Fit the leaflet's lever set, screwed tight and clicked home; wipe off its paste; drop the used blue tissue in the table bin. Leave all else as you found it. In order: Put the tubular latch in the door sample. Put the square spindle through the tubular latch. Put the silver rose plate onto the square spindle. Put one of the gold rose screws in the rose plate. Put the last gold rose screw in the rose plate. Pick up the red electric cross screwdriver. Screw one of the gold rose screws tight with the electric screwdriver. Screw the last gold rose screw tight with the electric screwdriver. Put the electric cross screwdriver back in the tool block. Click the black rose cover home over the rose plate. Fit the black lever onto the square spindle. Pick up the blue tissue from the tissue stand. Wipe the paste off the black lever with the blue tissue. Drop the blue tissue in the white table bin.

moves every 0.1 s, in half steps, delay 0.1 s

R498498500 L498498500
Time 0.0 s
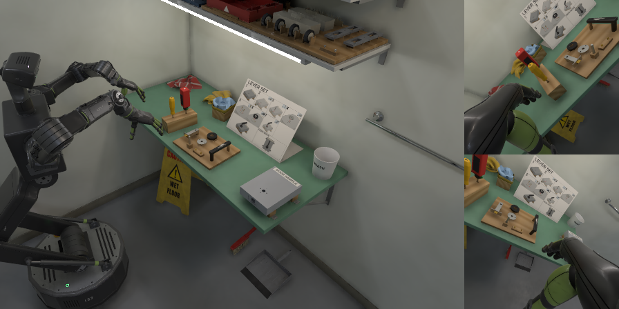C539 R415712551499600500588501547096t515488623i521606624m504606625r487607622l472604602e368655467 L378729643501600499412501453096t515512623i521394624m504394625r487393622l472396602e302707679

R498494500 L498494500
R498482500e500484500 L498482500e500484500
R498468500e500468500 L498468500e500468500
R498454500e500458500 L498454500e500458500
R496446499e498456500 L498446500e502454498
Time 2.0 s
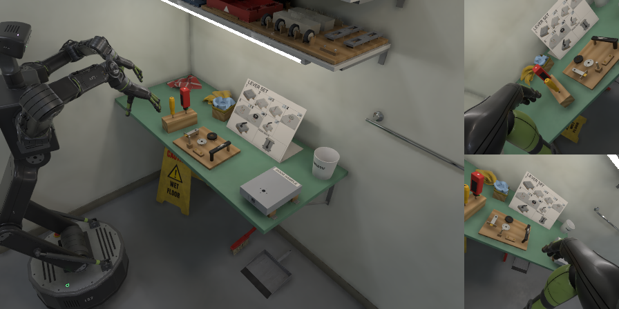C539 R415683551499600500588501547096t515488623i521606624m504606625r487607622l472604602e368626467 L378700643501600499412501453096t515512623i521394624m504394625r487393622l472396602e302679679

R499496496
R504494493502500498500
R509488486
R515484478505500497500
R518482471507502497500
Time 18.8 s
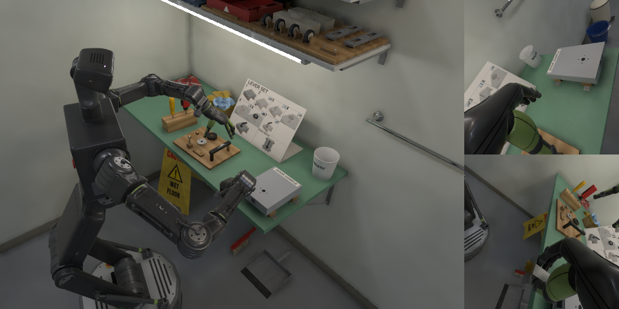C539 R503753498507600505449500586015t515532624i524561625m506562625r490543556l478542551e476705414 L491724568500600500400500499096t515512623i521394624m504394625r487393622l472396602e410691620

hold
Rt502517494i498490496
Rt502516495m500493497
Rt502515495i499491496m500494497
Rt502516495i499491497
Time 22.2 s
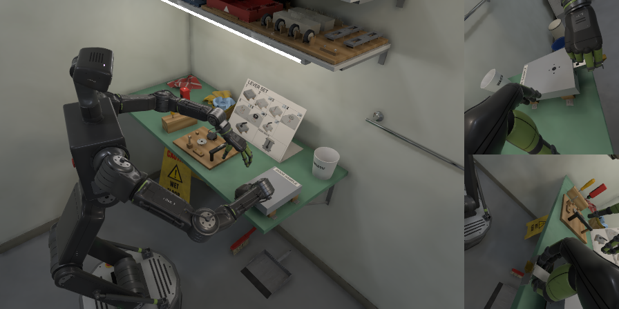C539 R521769507508599509438498578015t515532624i524561625m507562625r490543556l478542551e483712436 L511748555500600500407500538096t515512623i521394624m504394625r487393622l472396602e424702604

R520496520
R515496515
R507496507
hold
R498496502
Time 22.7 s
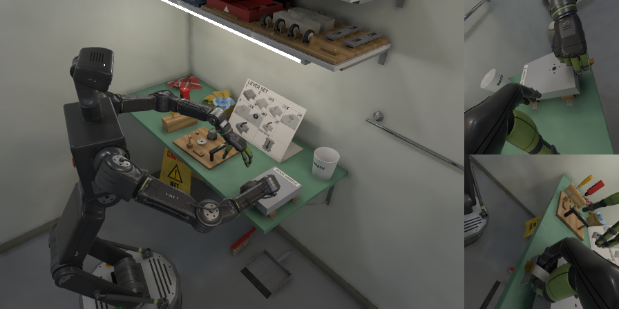C539 R526769511508599509438498578015t516532624i523561625m506562625r490543556l478542551e484712442 L511749555500600500407500538096t515512623i521394624m504394625r487393622l472396602e424702604

Rt502517494m499493497
Rt502513496i499492497m499495498
Rt501504499i500497499m500498499
Rt500499500i500501500m501501500
Rt500497500i500503500m501503500
Rt500496500i500505500m500505500
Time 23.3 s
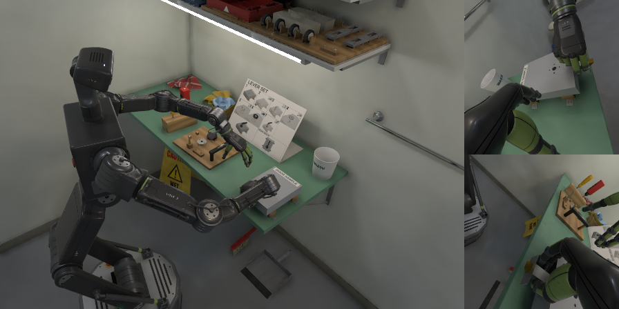C539 R526769511508599509438499578018t516530624i524563625m507563625r490543556l478542551e484712442 L511749555500600500407500538096t515512623i521394624m504394625r487393622l472396602e424702604

Rt500495500i500506500m500505500r500499502l501498502
Rt500497500i500504500m500503500r500498506l501497503
Rr500499504l500498505
hold
Rr500500502l500500502
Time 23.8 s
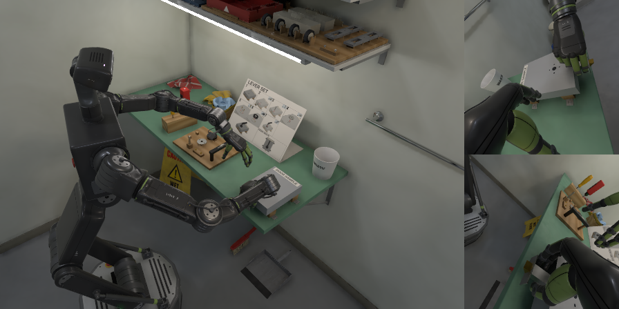C539 R526769511509599509438499578028t515525624i524569625m507568625r490541561l478539555e484712442 L511749555500600500407500538096t515512623i521394624m504394625r487393622l472396602e424702604

R498496500l501500502
R498482500r500500502
R496466499r500500502l500500502
R489460494506496493500r500500502l500500502e500484471
R480464486513492486500r500500502
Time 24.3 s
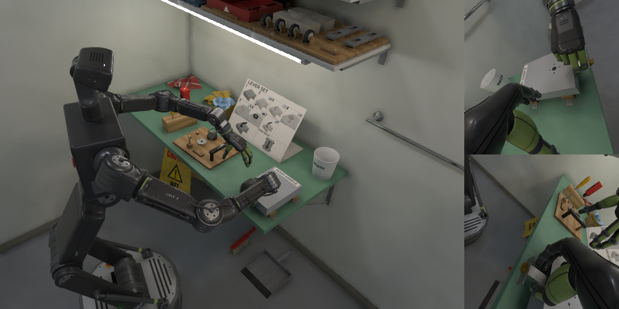C539 R525763510510599510437499578028t515525624i524569625m507568625r490541564l478539559e484710439 L511749555500600500407500538096t515512623i521394624m504394625r487393622l472396602e424702604

R474478476518488479500
R471490474521484476500r500499501
R471498474524482474500r500499501
R472506476523484476500
R477524481516488481500
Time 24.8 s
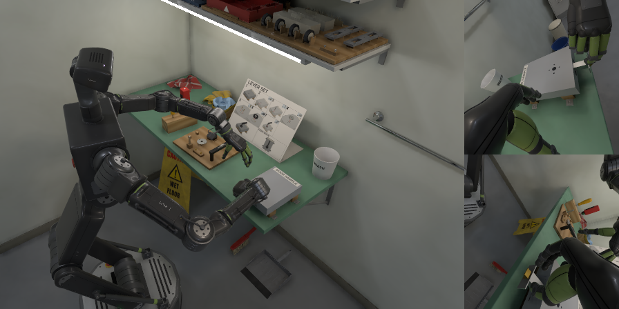C539 R519761504528591532427499568028t515525624i524569625m507568625r490540566l479539559e477712420 L511748555500600500407500538096t515512623i521394624m504394625r487393622l472396602e424702604

R486538491511490486500
R505536507507494493500
R520524520
R529510528
R531502529
